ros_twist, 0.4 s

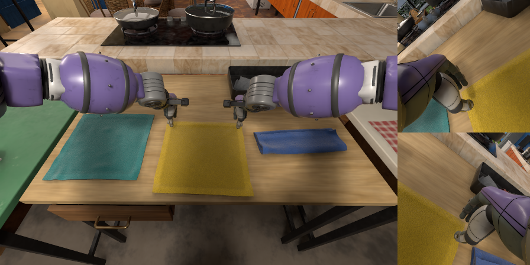R 616 -141 858, -1 0 -100, 100 -4 -1, 30, tips 15 25 124, 21 69 125, 4 70 126, -13 71 121. L 626 98 858, -1 0 -100, -100 4 1, 32, tips 15 -23 124, 21 -70 125, 4 -71 125, -13 -71 122. Base. Head 0 49. Camera 167 0 1305, 66 0 -75, 0 -100 0

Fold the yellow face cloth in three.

right_twist: {linear: {x: 0.025, y: 0.003, z: -0.065}, angular: {x: 0.00, y: 0.00, z: 0.00}}
right_gripper: {position: 0.031}
right_thumb: {thumb_x: 0.000, thumb_y: 0.000, thumb_z: 0.000}
right_index: {index_x: 0.000, index_y: 0.000, index_z: 0.000}
right_middle: {middle_x: 0.000, middle_y: 0.000, middle_z: -0.003}
right_ring: {ring_x: 0.000, ring_y: 0.000, ring_z: 0.000}
left_twist: {linear: {x: 0.018, y: 0.002, z: -0.067}, angular: {x: 0.00, y: -0.02, z: 0.02}}
left_gripper: {position: 0.032}
left_thumb: {thumb_x: 0.000, thumb_y: 0.000, thumb_z: 0.000}
left_index: {index_x: 0.000, index_y: 0.000, index_z: 0.000}
left_middle: {middle_x: 0.000, middle_y: 0.000, middle_z: 0.000}
left_ring: {ring_x: 0.000, ring_y: 0.000, ring_z: 0.000}
cmd_vel: {linear: {x: 0.000, y: 0.000}, angular: {z: 0.000}}
head: {pan: 0.00, tilt: 0.00}
